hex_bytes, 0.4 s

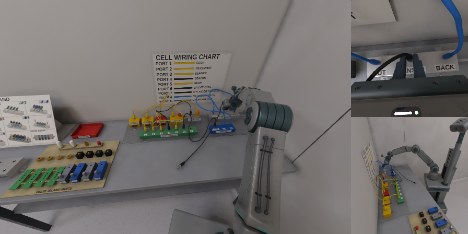R 369 477 729, -5 81 58, 100 0 9, 13. Base. Head 14 37. Camera 580, 0 61 79, 100 0 0

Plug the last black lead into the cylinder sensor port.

7BA813846800800800FFF800800800800800
